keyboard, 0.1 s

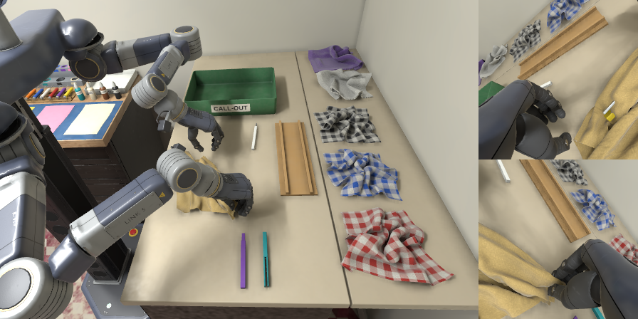R -52 606 461, 0 100 0, 87 0 49, 0, tips 15 41 125, 22 52 126, 5 47 126, -13 47 122, -28 49 110. L -137 584 662, 0 100 4, -99 0 -17, 23, tips 16 -29 123, 21 -66 125, 4 -68 125, -12 -70 122, -28 -72 109. Base. Camera 641, -5 70 72, 100 7 0

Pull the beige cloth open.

L> a1 f2 s2 z7
